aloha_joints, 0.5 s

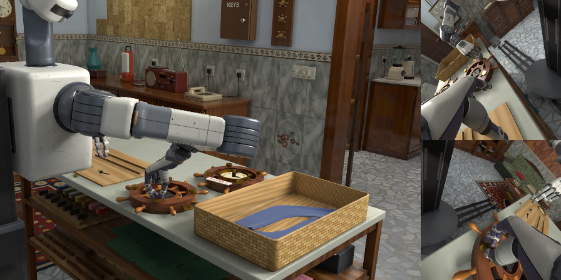R joints 79 45 -101 115 105 -50 -57, 370 -69 61, 2 1 -100, -42 91 0, 7, tips 13 35 124, 24 58 125, 6 56 123, -10 41 66, -21 39 59. L joints 103 85 -115 123 118 -59 -65, 356 281 132, 0 0 -100, 0 100 0, 96, tips 15 12 123, 24 -101 126, 6 -106 126, -10 -40 66, -22 -39 60. Torso joints 707. Base. Camera -483 -1149 599, 69 68 -25, 71 -70 3
[1.795, 1.491, -2.012, 2.147, 2.055, -1.032, -1.131, 1.00, 0.015, 0.012, 0.123, 0.024, -0.101, 0.126, 0.006, -0.106, 0.126, -0.010, -0.040, 0.066, -0.022, -0.039, 0.060, 1.380, 0.783, -1.769, 2.011, 1.835, -0.880, -0.988, 0.07, 0.013, 0.035, 0.124, 0.024, 0.058, 0.125, 0.006, 0.056, 0.123, -0.010, 0.041, 0.066, -0.021, 0.039, 0.059, 0.707, 0.000, 0.000, 0.000]

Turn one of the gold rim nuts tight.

[1.798, 1.499, -2.009, 2.156, 2.052, -1.036, -1.126, 1.00, 0.015, 0.012, 0.123, 0.024, -0.105, 0.124, 0.006, -0.106, 0.126, -0.010, -0.040, 0.066, -0.021, -0.039, 0.060, 1.386, 0.801, -1.778, 2.042, 1.793, -0.842, -0.909, 0.11, 0.017, 0.037, 0.124, 0.024, 0.058, 0.126, 0.007, 0.067, 0.131, -0.010, 0.041, 0.066, -0.021, 0.039, 0.060, 0.706, 0.000, 0.000, 0.000]
